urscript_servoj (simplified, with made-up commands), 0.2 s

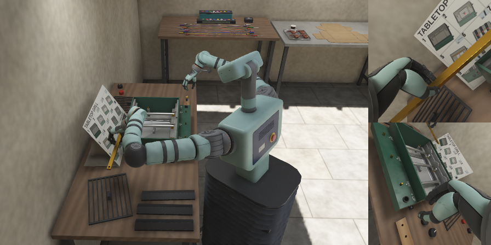R joints 71 60 -42 71 132 -93 -20, 596 -262 212, 0 0 -100, 34 94 0, 27, tips 12 20 104, 17 59 105, 3 59 105. L joints 74 84 -63 115 84 -103 124, 534 367 206, 7 6 -100, -76 -64 -9, 13, tips 13 -24 105, 18 -50 105, 4 -51 105. Torso joints 221. Base. Camera -457 1033 1176, 52 -61 -59, -76 -65 1
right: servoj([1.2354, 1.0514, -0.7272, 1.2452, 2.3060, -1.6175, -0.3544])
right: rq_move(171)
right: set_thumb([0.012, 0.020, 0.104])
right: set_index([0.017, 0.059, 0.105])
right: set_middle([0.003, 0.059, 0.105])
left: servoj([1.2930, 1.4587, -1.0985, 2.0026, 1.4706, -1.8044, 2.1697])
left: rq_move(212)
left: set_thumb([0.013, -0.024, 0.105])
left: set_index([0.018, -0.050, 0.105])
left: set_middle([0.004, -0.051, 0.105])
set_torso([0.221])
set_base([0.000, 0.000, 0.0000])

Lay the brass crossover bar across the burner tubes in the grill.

right: servoj([1.2344, 1.0517, -0.7266, 1.2449, 2.3067, -1.6172, -0.3553])
right: rq_move(170)
right: set_thumb([0.013, 0.019, 0.105])
right: set_middle([0.003, 0.058, 0.105])
left: servoj([1.3686, 1.2944, -1.1305, 1.9455, 1.5146, -1.9455, 2.2917])
left: rq_move(255)
left: set_thumb([0.014, -0.039, 0.100])
left: set_index([0.017, -0.041, 0.102])
left: set_middle([0.004, -0.047, 0.104])
set_base([0.000, 0.000, -0.0003])
